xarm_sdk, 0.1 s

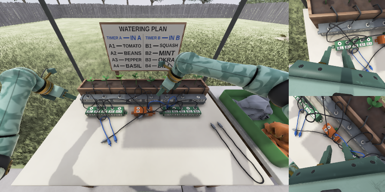R 571 -91 222, 23 35 -91, 87 -50 2, 34. L 559 418 196, 46 -16 -87, -34 -94 -1, 34. Base. Head 0 43. Camera 159 0 573, 73 0 -68, 0 -100 0
right.set_servo_cartesian([571.3, -91.3, 221.6, 178.5, -24.6, 60.8])
right.set_gripper_position(261)
left.set_servo_cartesian([558.6, 417.9, 196.2, -179.6, -29.5, -20.3])
left.set_gripper_position(265)
base.move(0.0, 0.0, 0.0)
head.move(-0.1, 43.0)

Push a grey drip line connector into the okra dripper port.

right.set_servo_cartesian([555.2, -132.2, 215.6, 178.9, -18.2, 75.5])
left.set_servo_cartesian([558.7, 418.1, 196.0, -179.5, -29.5, -20.3])
